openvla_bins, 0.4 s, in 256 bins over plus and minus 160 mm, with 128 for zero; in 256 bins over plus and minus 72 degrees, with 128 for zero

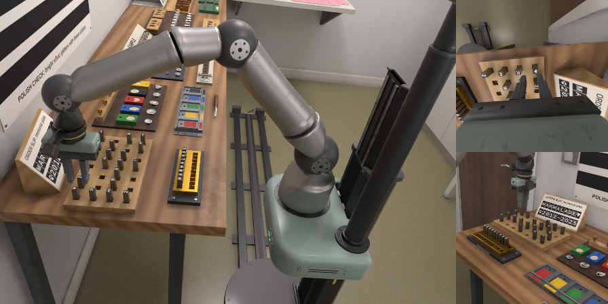R -354 60 868, -11 79 60, -99 -8 -8, 23. Base. Camera 687, 11 -79 -60

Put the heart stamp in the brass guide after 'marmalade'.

121 134 127 128 128 128 53 128 128 128
